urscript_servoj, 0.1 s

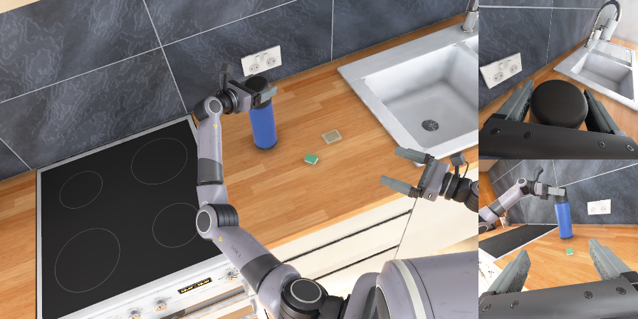R joints 75 9 -85 73 -10 20 -96, 506 177 146, 11 99 0, 99 -11 0, 94. L joints 62 65 -21 57 -81 61 -43, 596 581 246, 91 -28 -32, -30 -95 -1, 76. Torso joints 367. Camera -154 147 1014, 49 38 -78, 43 -89 -16
servoj([1.3006, 0.1630, -1.4764, 1.2818, -0.1718, 0.3479, -1.6724]) # right
rq_move(0) # right
servoj([1.0804, 1.1338, -0.3626, 1.0003, -1.4094, 1.0628, -0.7468]) # left
rq_move(48) # left
set_torso([0.367])

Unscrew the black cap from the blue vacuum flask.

servoj([1.1055, 1.1326, -0.3680, 0.9950, -1.4177, 1.0749, -0.7399]) # left
rq_move(75) # left
